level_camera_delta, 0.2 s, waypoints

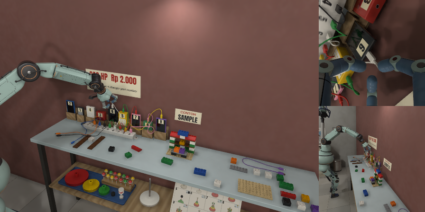R -317 618 1459, 21 79 57, 27 -61 75, 23, tips 0 -19 133, 17 10 133, -17 10 133. Base. Camera 829, 1 39 92, 100 -4 0

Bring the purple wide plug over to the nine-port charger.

R501501501500500500499t500499500i500500500m499500500 B500500500
